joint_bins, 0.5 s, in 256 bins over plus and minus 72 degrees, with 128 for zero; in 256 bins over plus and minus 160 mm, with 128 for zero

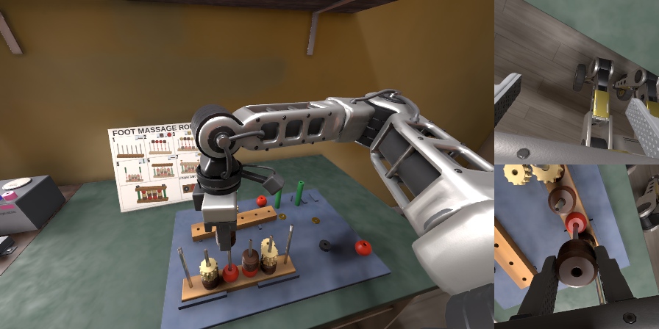R joints 102 41 -90 123 -79 91 17, 343 -118 924, 0 0 -100, -90 43 0, 38. L joints 110 74 -77 129 -64 111 -119, 289 281 1016, 0 0 -100, 0 -100 0, 110. Torso joints 320. Base. Camera 119 -43 1217, 76 -41 -51, -48 -88 0

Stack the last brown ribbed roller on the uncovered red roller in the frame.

126 129 127 130 125 126 128 69 128 128 128 128 128 128 128 255 128 128 128 128
